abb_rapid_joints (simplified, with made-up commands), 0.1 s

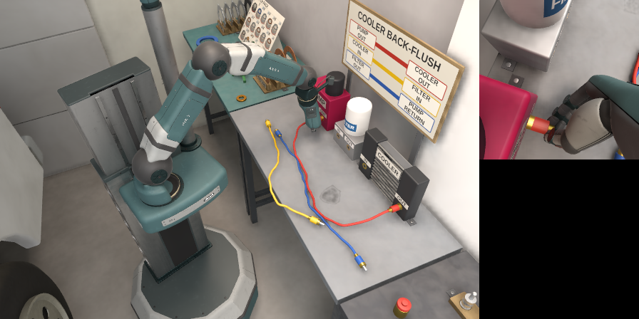R joints -84 37 89 45 122, 108 605 808, -45 49 -74, 63 -41 -66, 4, tips 14 35 124, 21 54 125, 7 53 126. Torso joints 483. Base. Camera 832 -183 1696, -60 37 -71, 60 79 -10
MoveAbsJ [-83.5,37.4,88.7,45.4,122.4], v10, fine, tool0;
g_MoveTo 3.5;
Set_thumb [14.3,34.8,124.2];
Set_index [20.9,53.8,125.4];
Set_middle [7.1,52.9,126.1];
Set_torso [482.5];
Set_base [0.0,0.0,0.0];

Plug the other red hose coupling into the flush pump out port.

MoveAbsJ [-83.6,38.2,87.5,45.1,123.0], v80, fine, tool0;
g_MoveTo 0.0;
Set_thumb [18.8,65.9,110.6];
Set_index [19.2,33.5,115.6];
Set_middle [5.2,39.5,119.4];
Set_base [0.1,0.0,0.0];
